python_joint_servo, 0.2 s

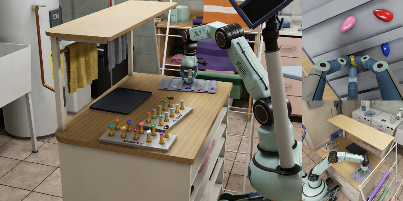R joints 46 30 68 10 73 -95, 424 -407 870, 0 0 -100, 68 73 0, 11, tips 0 -13 147, 11 6 148, -12 7 147. Torso joints 82. Base. Camera -60 1735 1600, 29 -89 -36, -95 -31 0
arm.servo_j([0.799, 0.527, 1.185, 0.170, 1.277, -1.658])
arm.gripper.move(0.011)
arm.move_thumb(0.000, -0.013, 0.147)
arm.move_index(0.011, 0.006, 0.148)
arm.move_middle(-0.012, 0.007, 0.147)
torso.move(0.082)
base.move(0.000, 0.000, 0.000)

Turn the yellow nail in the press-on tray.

arm.servo_j([0.800, 0.524, 1.179, 0.169, 1.285, -1.654])
arm.move_index(0.014, 0.007, 0.148)
arm.move_middle(-0.011, 0.007, 0.147)
